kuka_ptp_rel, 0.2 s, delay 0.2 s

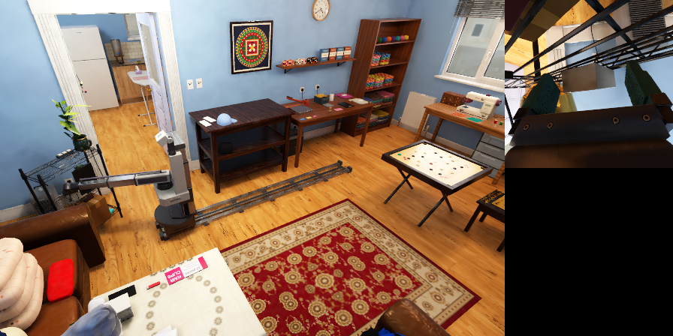R joints 16 226 226 -39 -74 71, 886 -353 28, 9 -65 -75, 99 15 -1, 94. Torso joints 226. Base. Camera 331 2343 1664, -40 -74 -54, -88 48 0

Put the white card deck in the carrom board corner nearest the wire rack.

PTP_REL {A1 0.57, A2 2.3, A3 2.3, A4 -0.28, A5 0.61, A6 -0.85}
